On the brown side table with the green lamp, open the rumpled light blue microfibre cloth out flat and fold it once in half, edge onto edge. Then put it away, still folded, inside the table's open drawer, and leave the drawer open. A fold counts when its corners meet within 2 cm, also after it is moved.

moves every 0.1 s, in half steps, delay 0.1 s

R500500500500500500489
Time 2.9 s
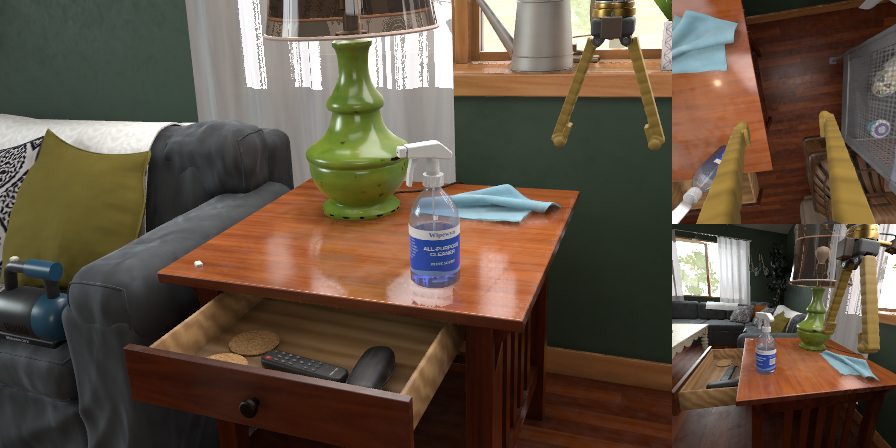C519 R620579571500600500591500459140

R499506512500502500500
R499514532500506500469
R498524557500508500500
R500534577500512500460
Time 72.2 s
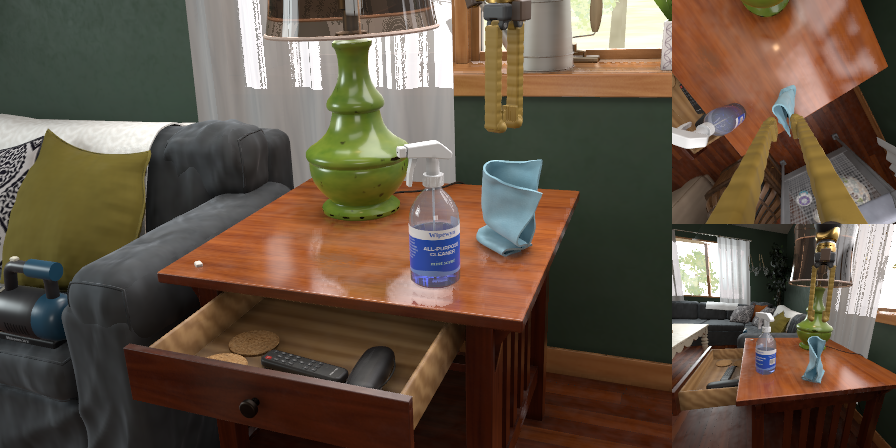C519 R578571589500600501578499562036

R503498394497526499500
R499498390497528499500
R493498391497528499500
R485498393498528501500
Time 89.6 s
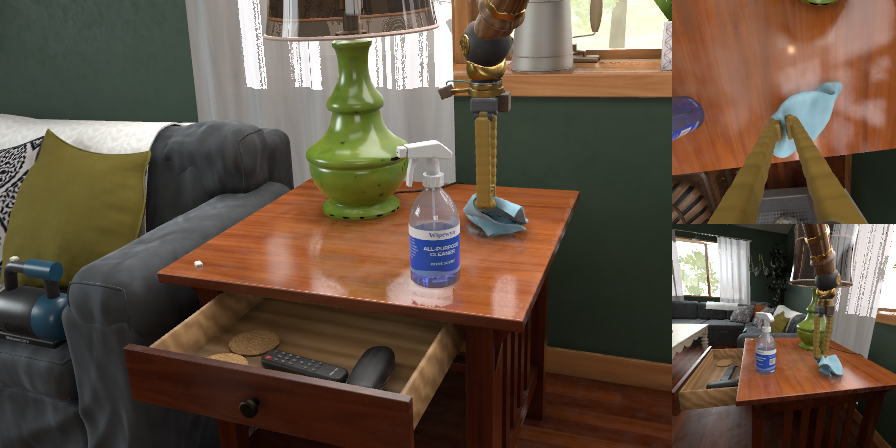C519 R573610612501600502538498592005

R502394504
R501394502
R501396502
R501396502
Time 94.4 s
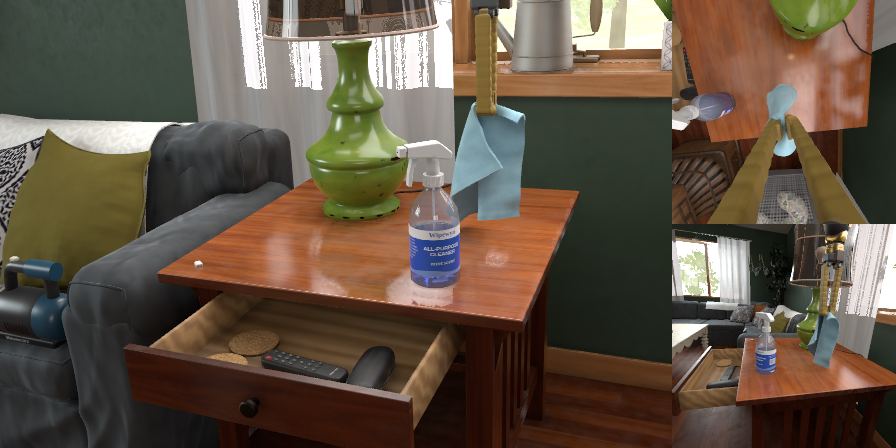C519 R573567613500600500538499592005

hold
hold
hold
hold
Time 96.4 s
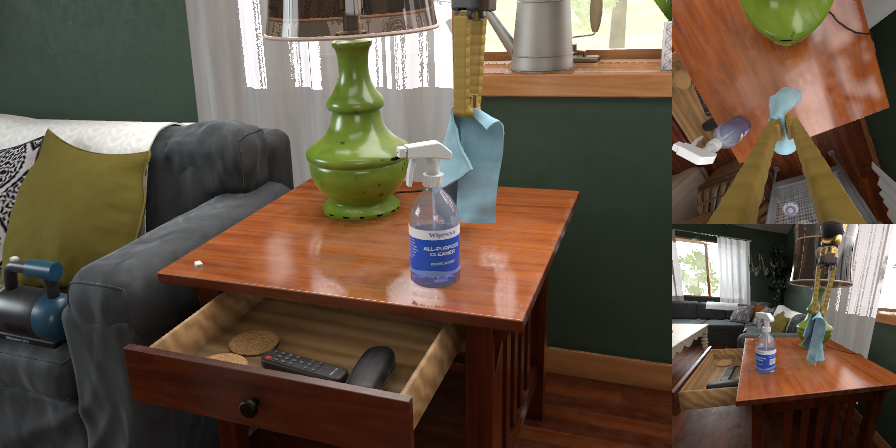C519 R561567612493600497570507571004

R460500496497536506500
R460502496497536506500
R460500496497536506500
R459500495496536509500
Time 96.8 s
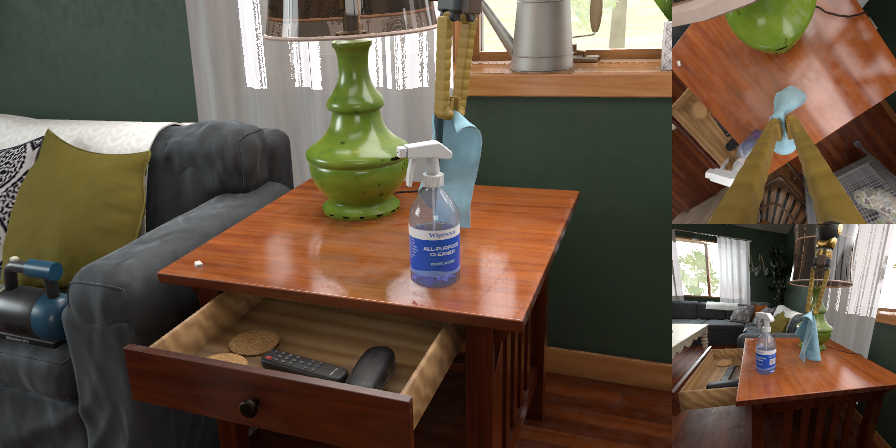C519 R552568611488599497586512550004

R457500495496536509500
R457500495497536506500
R460502496497536506500
R462502497497538506500
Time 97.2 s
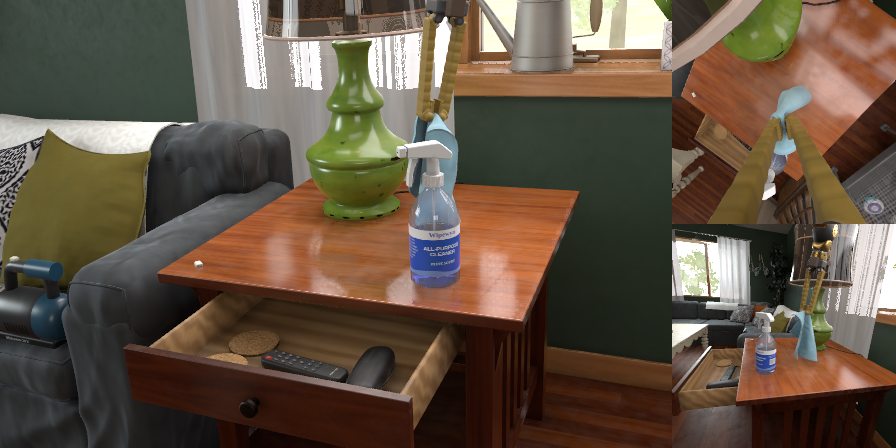C519 R543568610483599498595517525004

R470504498496538509500
R480510497496534509500
R505530497497522508500
R532552497500510509500
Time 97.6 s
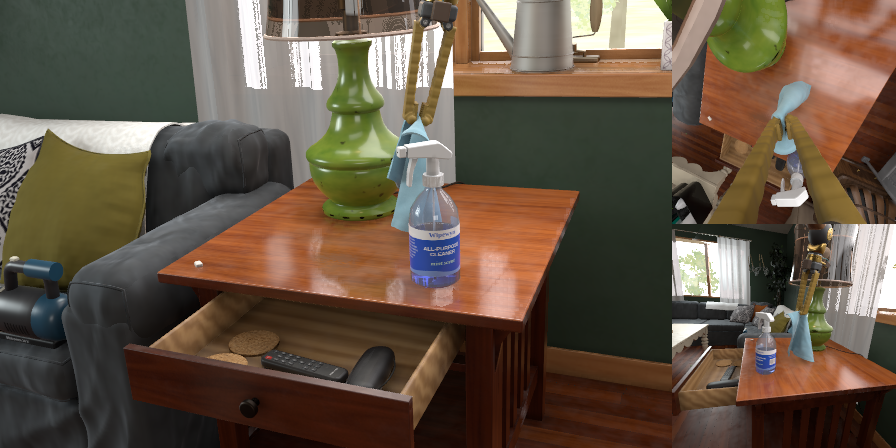C519 R537570609477597500597523500004

R550564496500502509500
R557562497500500509500
R558564499500500509500
R558564499500500509500
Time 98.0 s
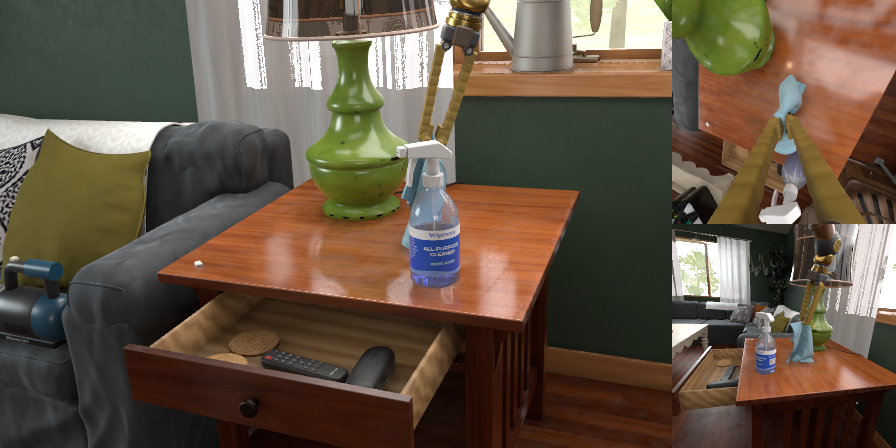C519 R548583609471596501596529498004

R558564499501500511500
R558564499499500512500
R558564499499500512500
R555562498500500513500
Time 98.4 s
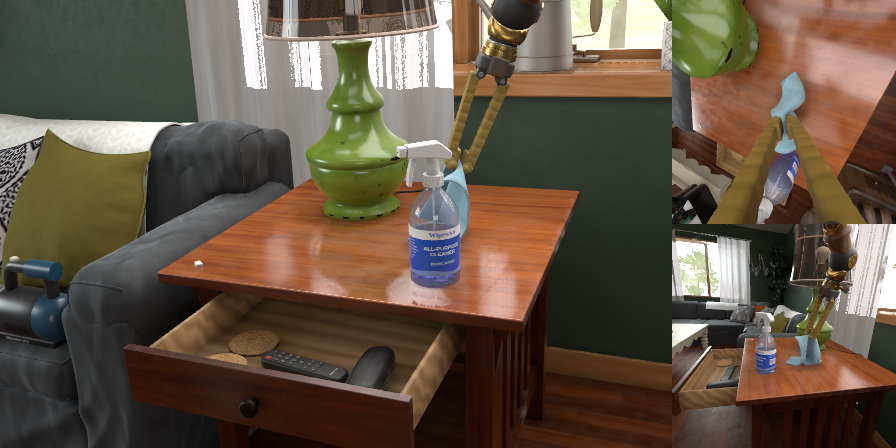C519 R560598609463593501593537498004

R554556499501500515500
R551556498501500515500
R551554498501500515500
R551552498499500516500
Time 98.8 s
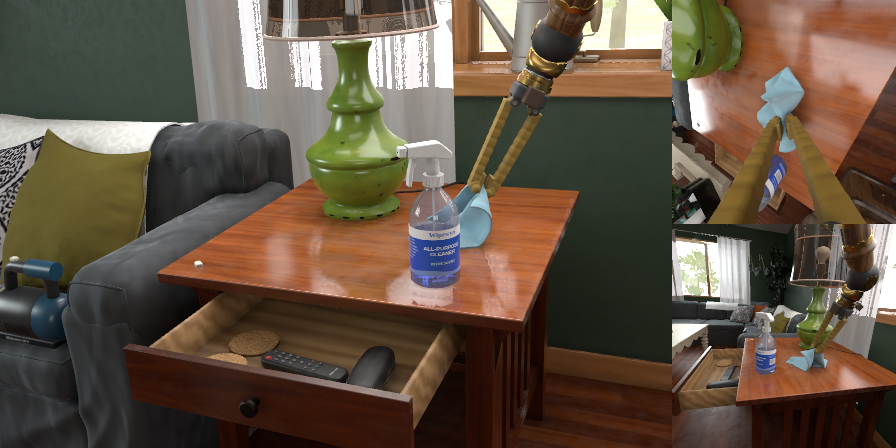C519 R572610608453588501588547498004

R551552498499500516500
R549548499500500518500
R548542497501500515500
R545534499501500515500
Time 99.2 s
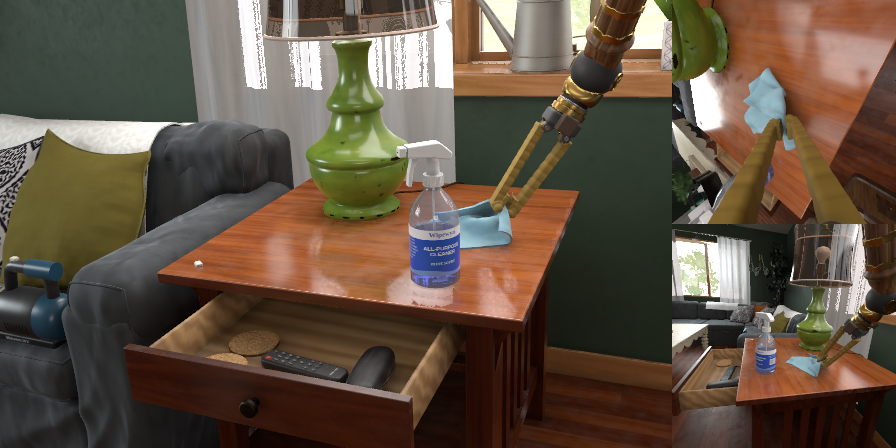C519 R583621608442582501582558498004

R540528499500500513500
R536522499499500512500
R521512501499500507500
hold
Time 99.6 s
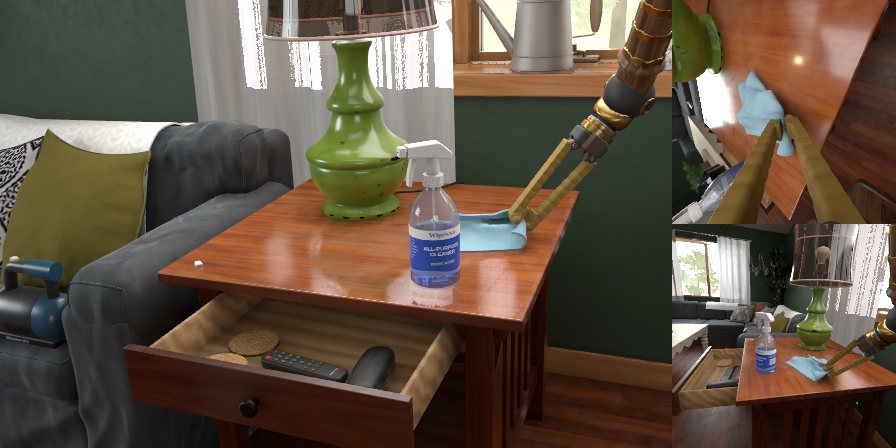C519 R591627608435576501576565498004

hold
hold
hold
R500500500500500500516
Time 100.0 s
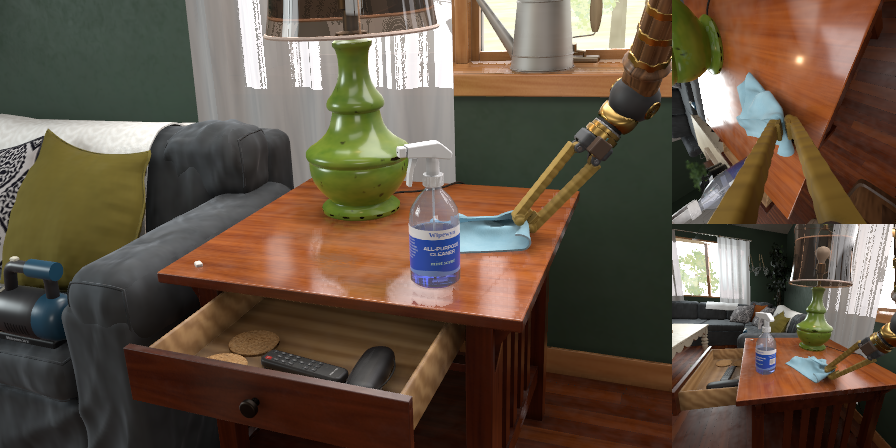C519 R591627608435576501576565498004

hold
hold
hold
hold
hold
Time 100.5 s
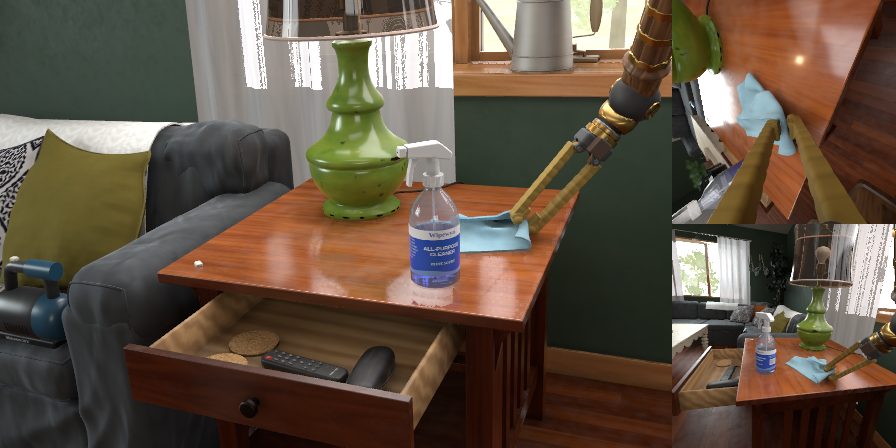C519 R591627608435576501576565498020

hold
R511490499501500497500
R524478499502500495505
R524466499501500488500
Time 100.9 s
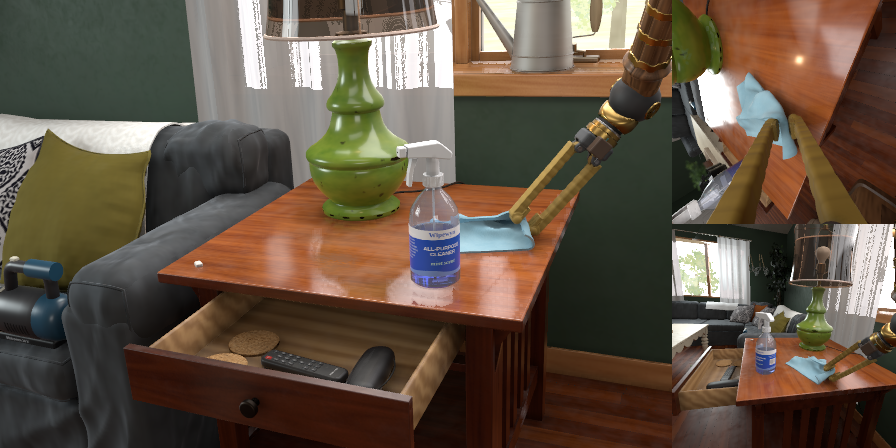C519 R593626608436577502577564498020

R515460499501496479508
R500454500501494472500
R488454502503492467510
R473456509505488466500
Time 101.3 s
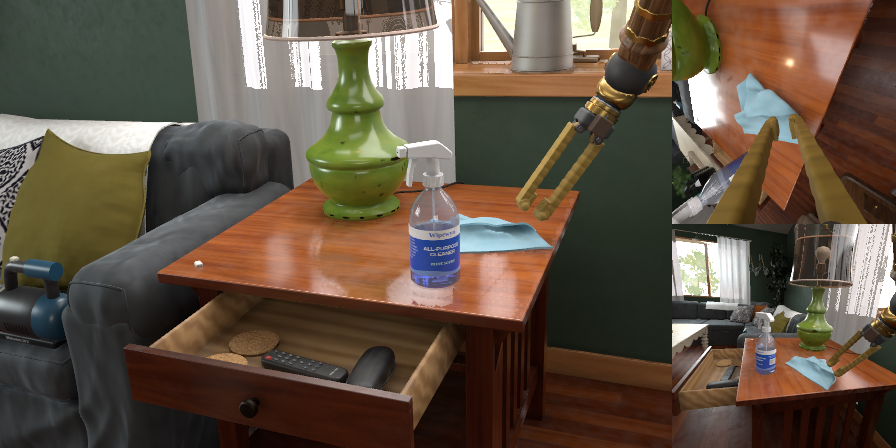C519 R595617608448586501586552501027

R462462518507486465500
R451474528507482469500
R441484538506476472503
R433492544507474474500
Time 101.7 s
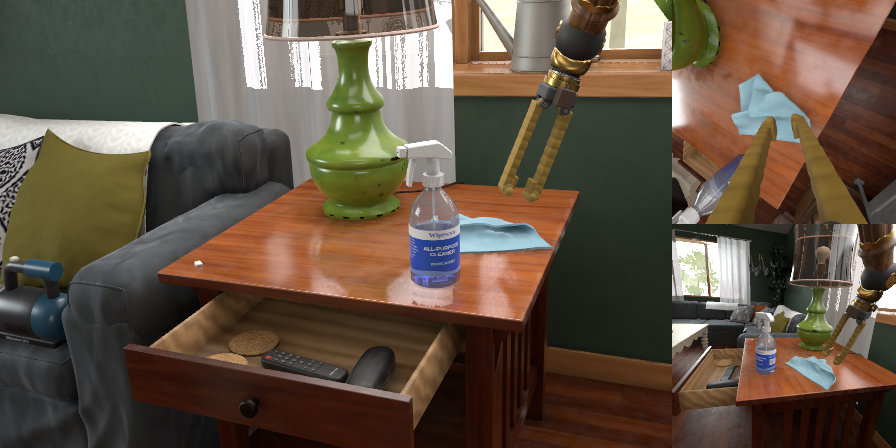C519 R586610612470595500594530514032

R430494548507474474500
R441496542507478478500
R454498533505484484500
R474498520504490491500
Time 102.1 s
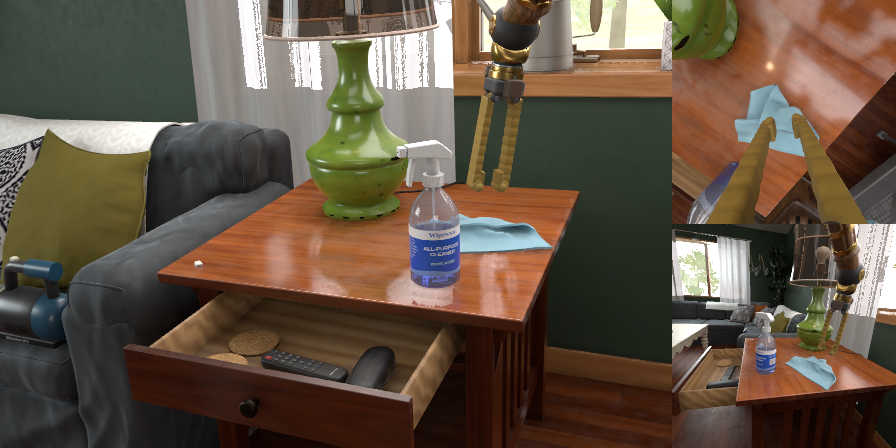C519 R572609622487599500594512532033

R489498508
hold
hold
R502504495500490500500
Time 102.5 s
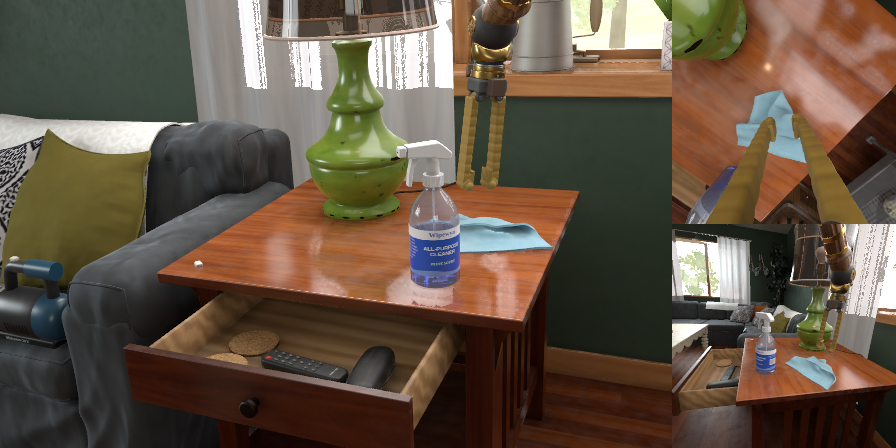C519 R570609624490599500593509535033

R501506493499478498500
R502510490501470497500
R501510488502466499500
R501512488502464499500
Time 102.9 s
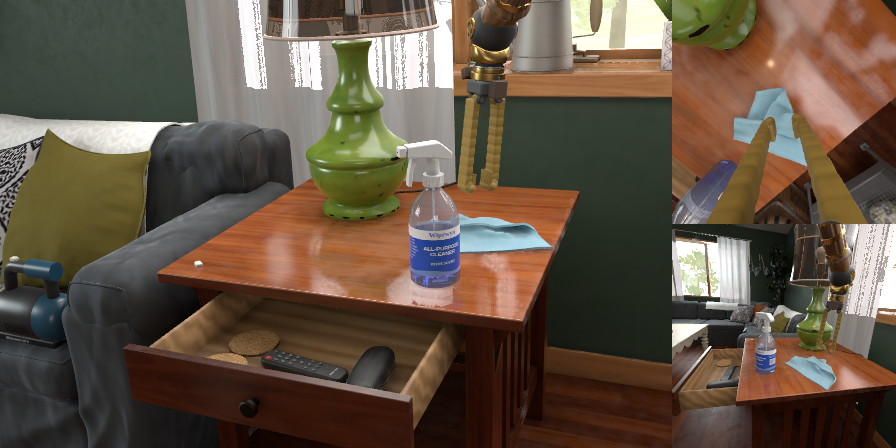C519 R570611622491600499586508550033

R501510488501464497500
R501510488501464497500
R501510488501464497500
R501512488501464497500
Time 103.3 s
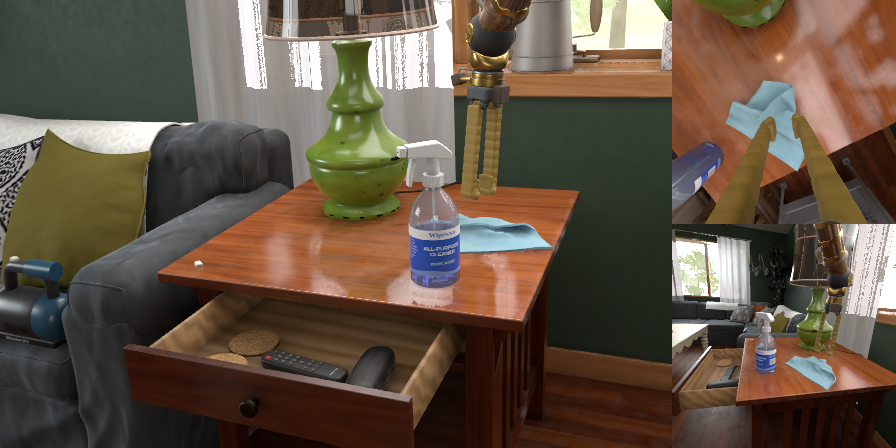C519 R570614619493600498567506574033

R501512488503464496497
R501510488503464496500
R501510488501464497500
R502510490501464497500
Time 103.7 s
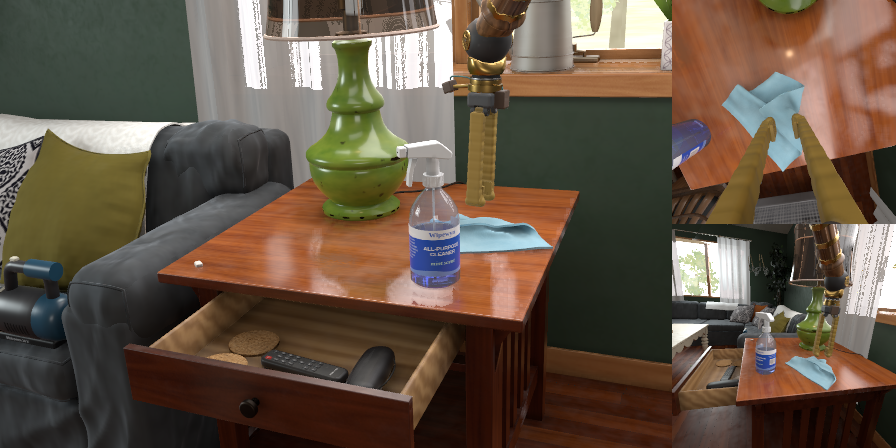C519 R571616617496600498548504588032

R502510490501464497500
R502510490501464497500
R502512490501464497500
R502512490501464497500
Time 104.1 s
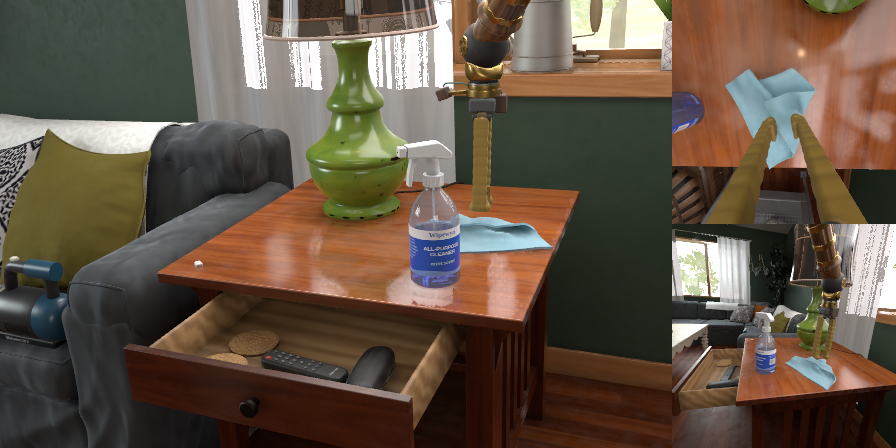C519 R571618615498600497522503597030

R502512490501466497500
R502516490502472499500
R503524492502478499500
R502532495
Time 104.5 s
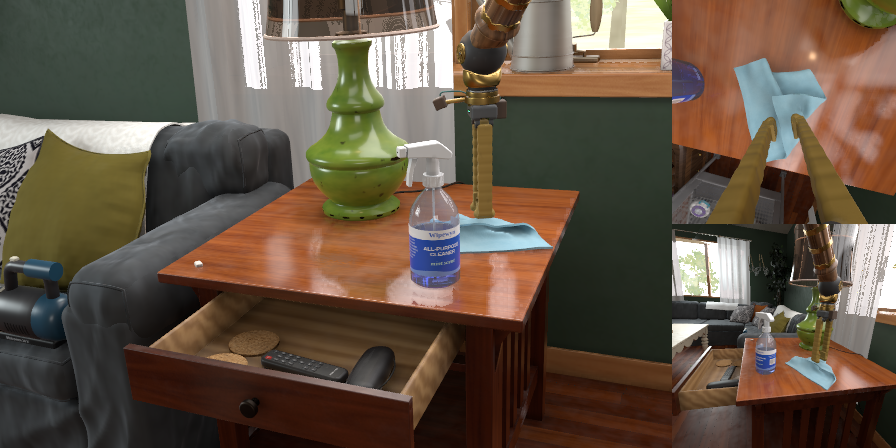C519 R571622613500600498499502600030

R500536496500496500500
R499522498
hold
hold
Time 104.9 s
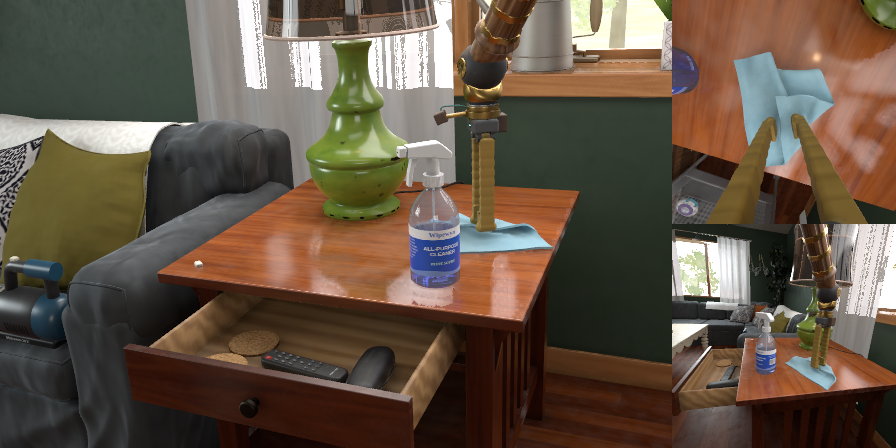C519 R571628612500600498495502600030

hold
R500502500
R500506500
R500510500
R500512500
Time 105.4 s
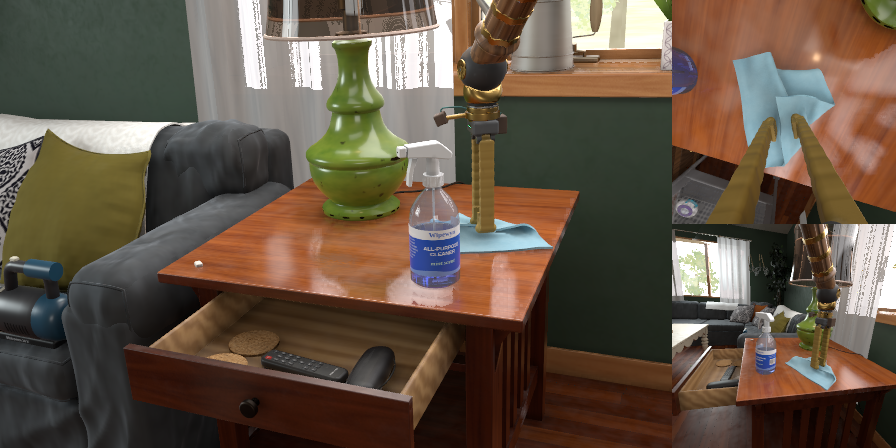C519 R571629613500600498496502600030

R500512500
R500512500
R500514500
R500514500
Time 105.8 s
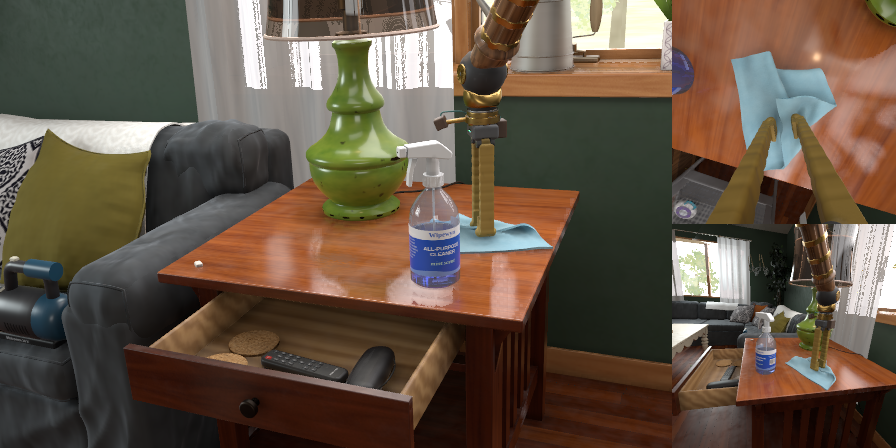C519 R571631613500600498496502600030

R500496500500500500497
hold
hold
R500504500497500499509
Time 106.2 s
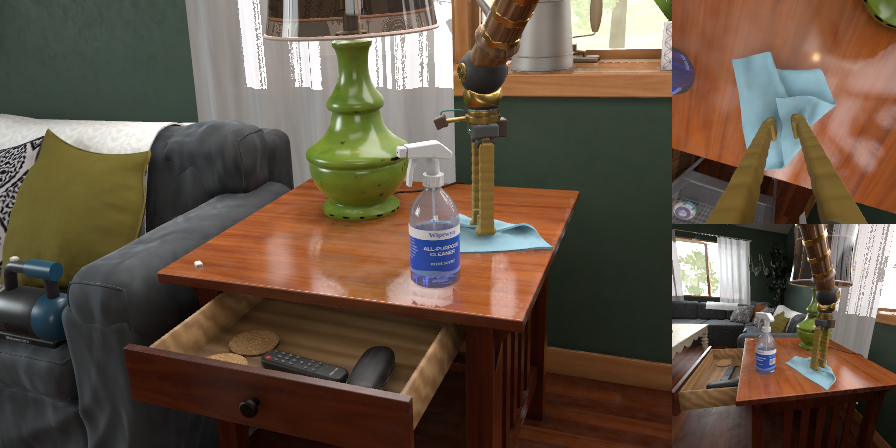C519 R571630613500600499495501600030

hold
R502502499500500500500
R501502497500500500490
R501502497500500500490
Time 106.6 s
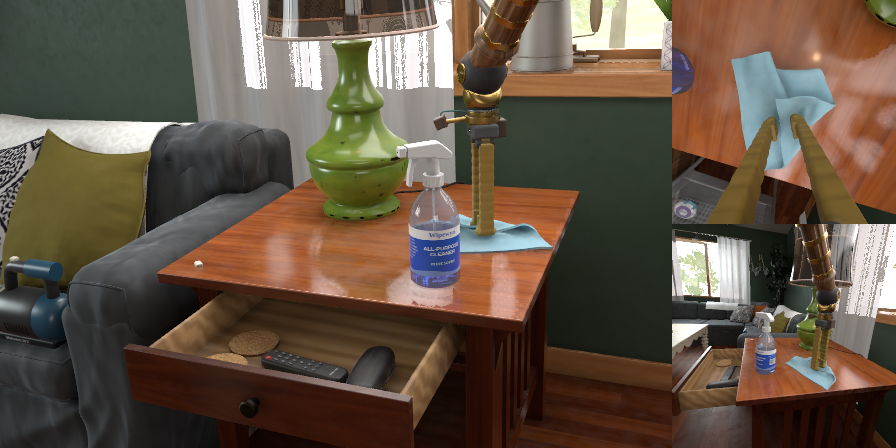C519 R571630613500600498495502600027

R500502500500500500490
R500500500500500500490
R500502500498500501490
R500502500498500501490
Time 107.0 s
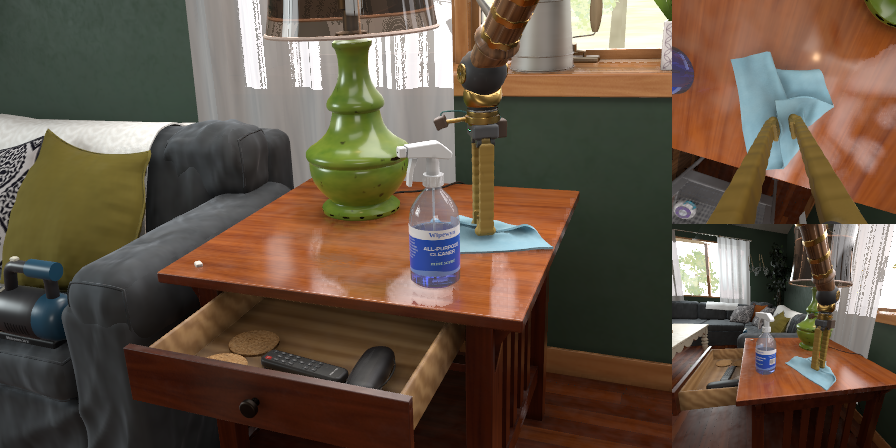C519 R571630613500600498495502600019

R500502500499500498490
R502500499499500498490
R501502497500500500500
R499502498500500500492
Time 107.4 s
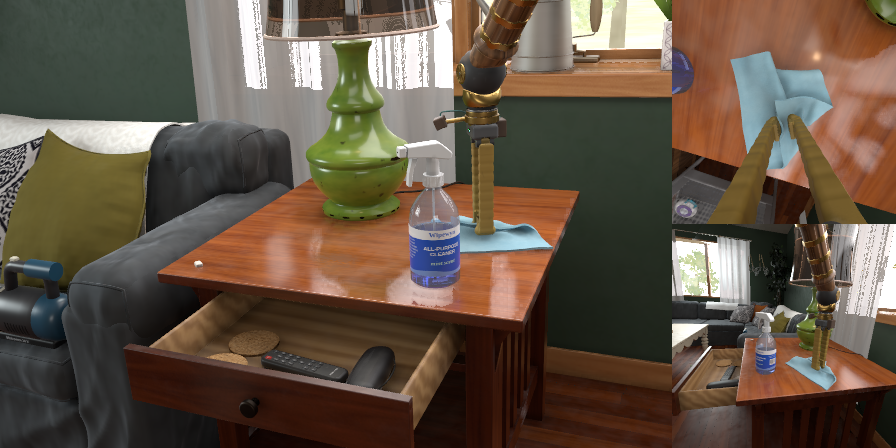C519 R571630613500600498495502600009

R499500498500500500495
R500500500
hold
hold
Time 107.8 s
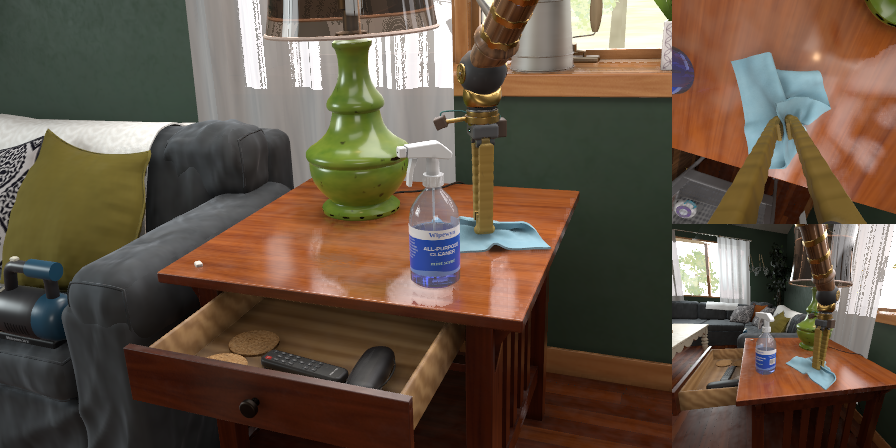C519 R571630613500600498495502600004

hold
R500502500500500500490
hold
hold
hold
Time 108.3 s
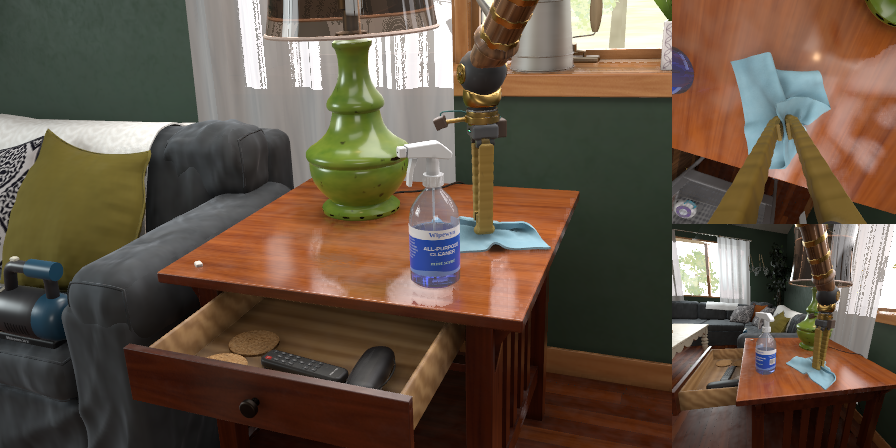C519 R571630613500600498495502600004

R501482506493508499500
R504464516487514500500
R508456523480520501500
R512460528481524503500
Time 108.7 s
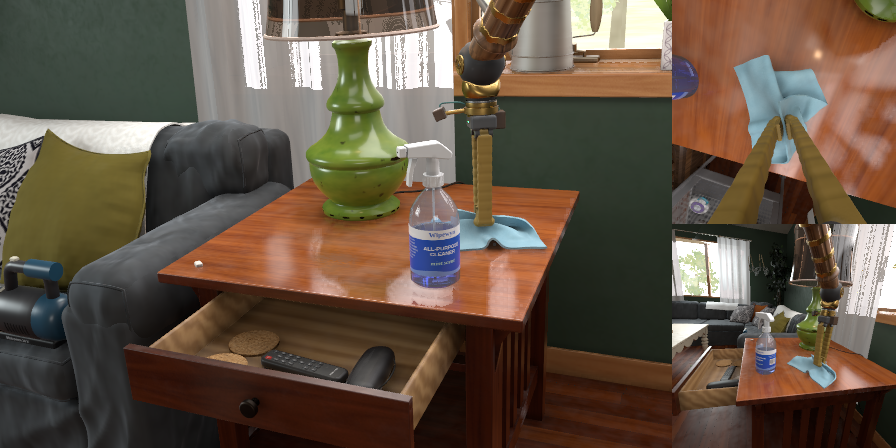C519 R572624616500599490505510599004

R512470528482528505500
R512482523484532504500
R515488524485536506500
R517492525485536506500
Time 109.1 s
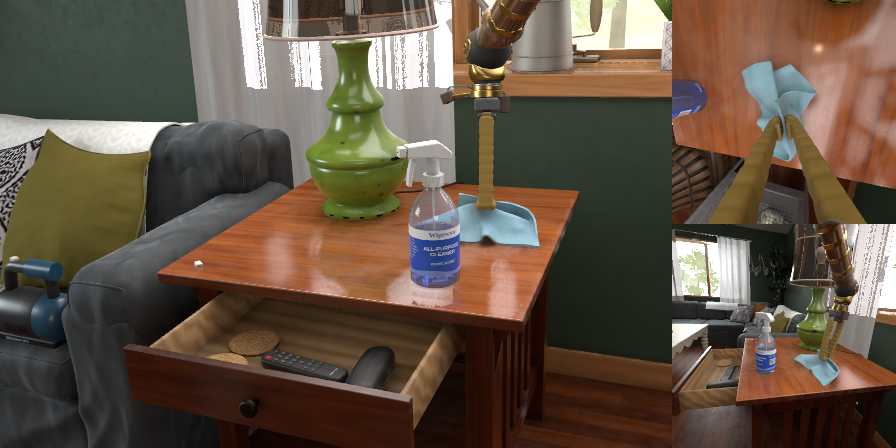C519 R575619621493597479527522594004

R517494525486534507500
R519496524485534506500
R519498524485536506500
R518500522488536506500
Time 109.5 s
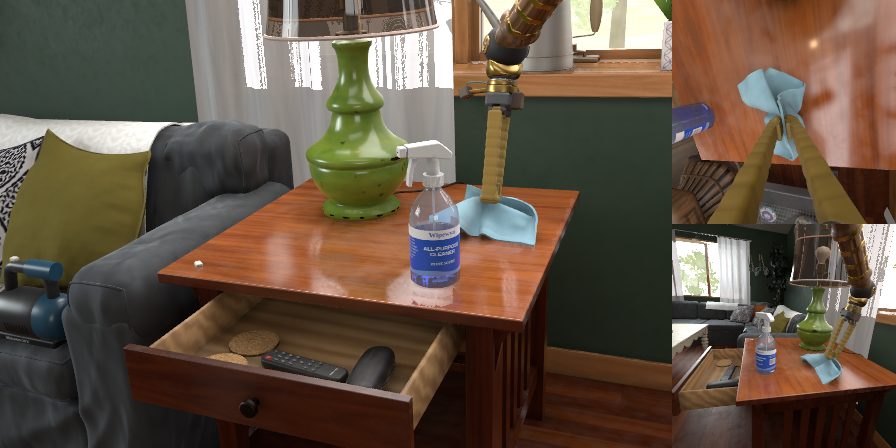C519 R579618626483594471548534581004

R519500524489536508500
R520502526491534509500
R522508525492536511500
R522506525493536513500
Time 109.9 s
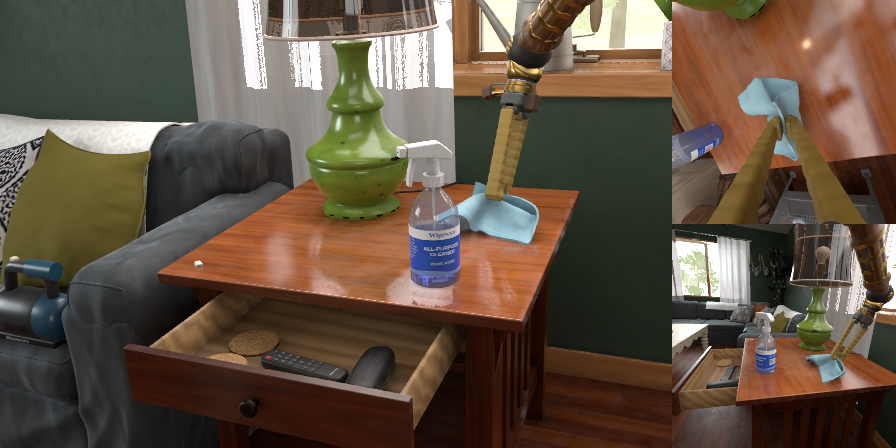C519 R583619632469591471565542563004

R524508524493536513500
R523510522492536511500
R524510524492536511500
R524510524494536510500
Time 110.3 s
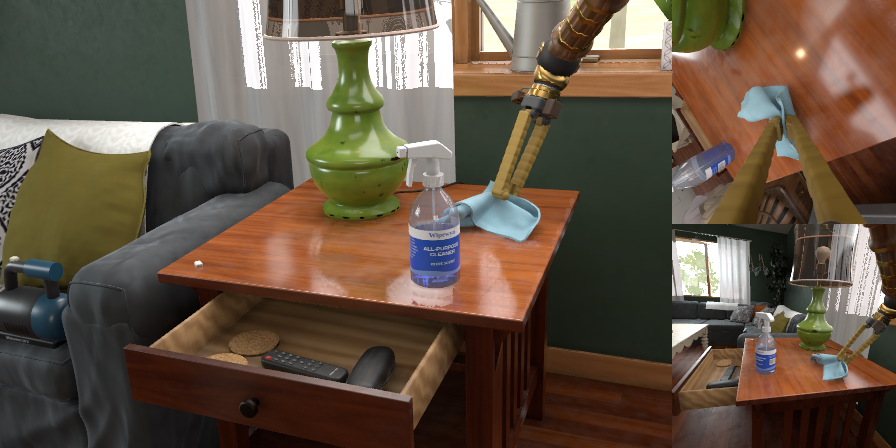C519 R588621637455586476575551542004

R526508525495536512500
R527508526495536512500
R529510525497536511500
R529510525498536513500
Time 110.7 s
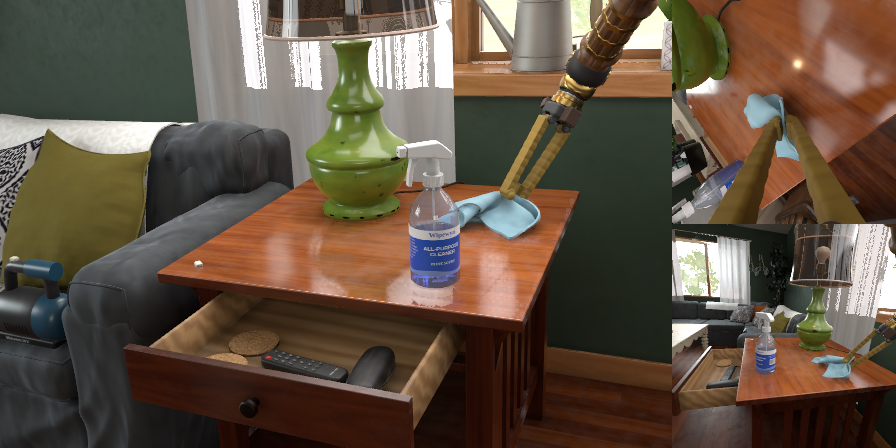C519 R594624642443581486579559519004

R526506525499532512500
R524506519500526509500
R513502511500516504500
hold
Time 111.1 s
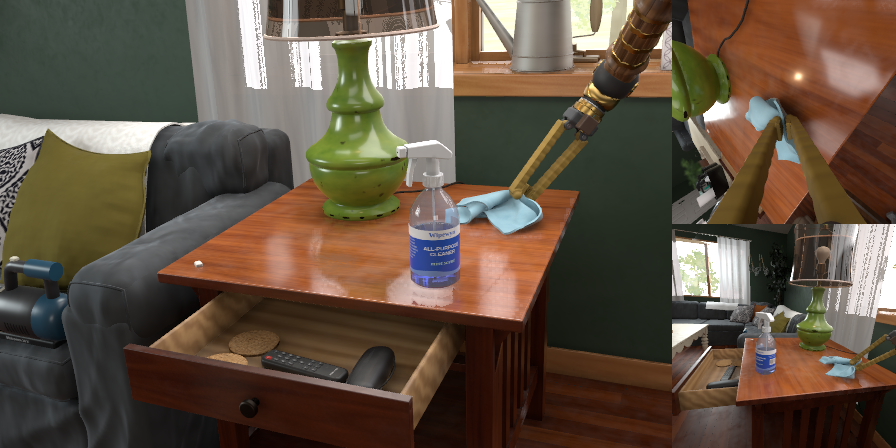C519 R599625646436577497577564504004

hold
hold
hold
R500500500500500500516
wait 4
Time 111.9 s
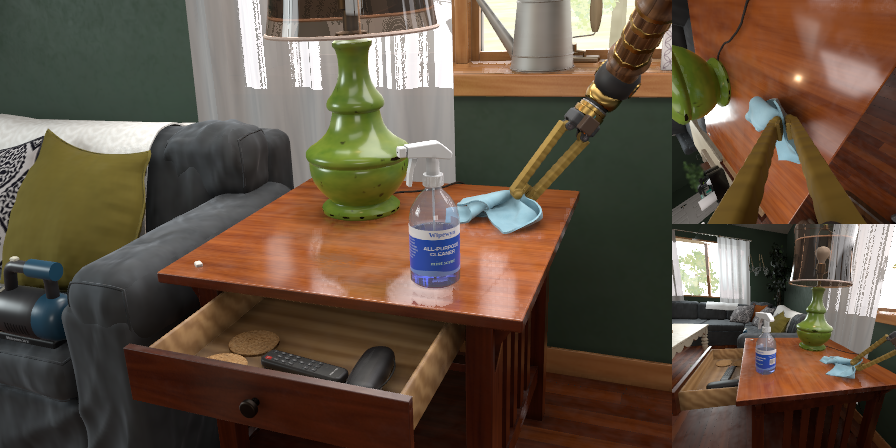C519 R599625646436577497577564504006

hold
hold
hold
R509492500499500498503
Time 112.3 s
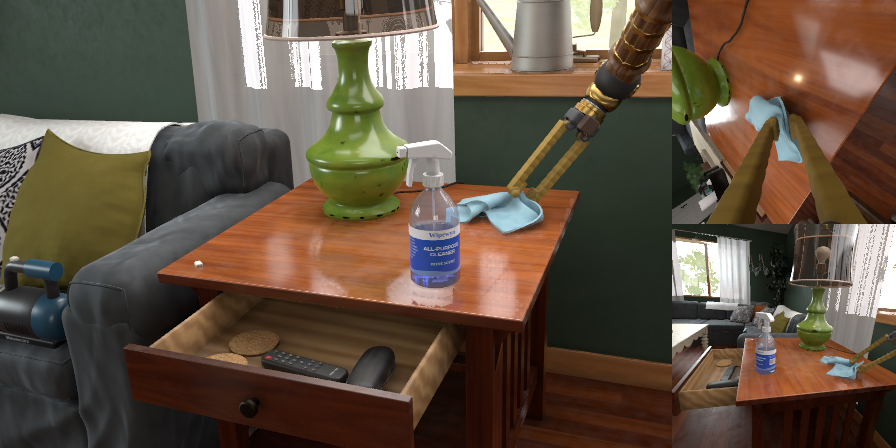C519 R599625646436577497577564504020

R522480500500500496500
R526470498502498490500
R517466493505492484500
R502464487509484479504
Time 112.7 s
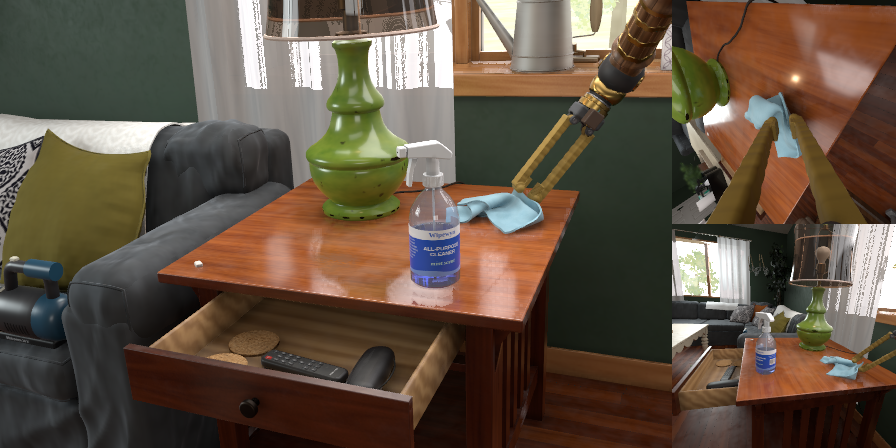C519 R603621646440580497580560505023

R490464481512480476500
R481466476513478473503
R478470475515476472500
R480478474513474473500
